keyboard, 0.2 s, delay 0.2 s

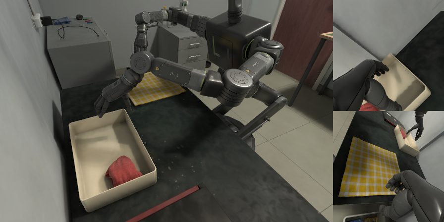R -128 488 1142, 0 100 1, -5 1 -100, 45, tips 15 17 124, 21 77 126, 4 77 125, -12 77 122, -27 80 109. L -189 459 582, -6 100 -1, 97 6 24, 90, tips 15 6 124, 21 -99 125, 4 -100 125, -13 -100 121, -28 -96 106. Base. Camera 592, 1 62 78, 100 -1 0

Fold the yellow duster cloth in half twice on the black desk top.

-
